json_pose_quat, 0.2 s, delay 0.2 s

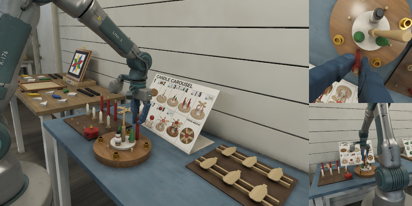R 483 -175 119, 1 0 -100, 14 99 0, 14. Base. Camera -133 -573 442, 84 44 -31, 48 -87 7
{"arm": {"position": [0.483, -0.175, 0.119], "rotation": [0.005, 0.069, 0.998, 0.000], "gripper": 0.014}, "base": [0.000, 0.000, 0.000]}

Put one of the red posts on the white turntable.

{"arm": {"position": [0.483, -0.176, 0.117], "gripper": 0.030}}
